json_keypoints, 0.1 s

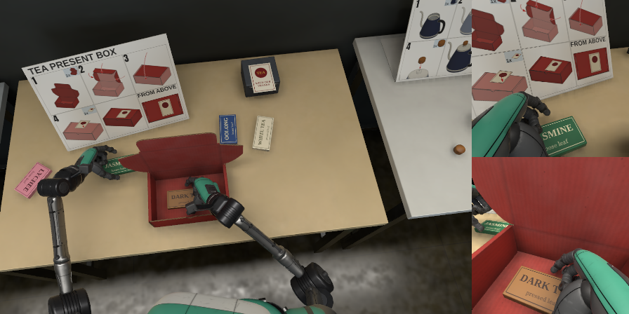R 531 51 816, 0 56 -83, 100 1 1, 53, tips 16 0 124, 15 91 125, 6 43 73, -10 41 63, -21 39 58. L 661 276 843, 6 -56 -83, -99 -11 0, 51, tips 15 -1 125, 15 -92 125, 6 -43 75, -10 -40 66, -22 -39 60. Base. Camera 190 -62 1898, 39 -4 -92, -12 -99 0
{"right": {"points": [531.2, -15.5, 916.1, 495.0, 51.0, 816.1, 567.5, 51.7, 816.7], "thumb": [16.3, -0.2, 124.1], "index": [14.9, 91.4, 125.1], "middle": [6.0, 43.3, 73.3], "ring": [-10.3, 40.5, 62.7], "little": [-21.1, 38.6, 57.5]}, "left": {"points": [653.4, 343.6, 942.5, 625.4, 272.4, 843.3, 696.5, 280.3, 843.3], "thumb": [15.3, -1.2, 124.5], "index": [15.5, -92.1, 125.4], "middle": [6.2, -43.4, 74.7], "ring": [-9.9, -40.2, 65.8], "little": [-21.6, -39.0, 60.0]}, "base": [0.0, 0.0, 0.000]}

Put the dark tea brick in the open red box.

{"right": {"points": [530.2, -15.1, 915.7, 494.3, 51.1, 815.6, 566.8, 52.0, 816.3], "thumb": [11.5, -1.1, 123.2], "index": [14.8, 91.1, 125.1], "middle": [6.0, 43.5, 74.0], "ring": [-10.3, 40.5, 64.5], "little": [-21.2, 38.7, 59.3]}, "left": {"points": [653.7, 343.6, 942.0, 625.7, 272.5, 842.8, 696.7, 280.4, 842.8], "thumb": [15.4, -1.2, 124.5], "middle": [6.0, -43.5, 75.1], "ring": [-10.8, -40.3, 66.2], "little": [-21.4, -39.1, 60.1]}}
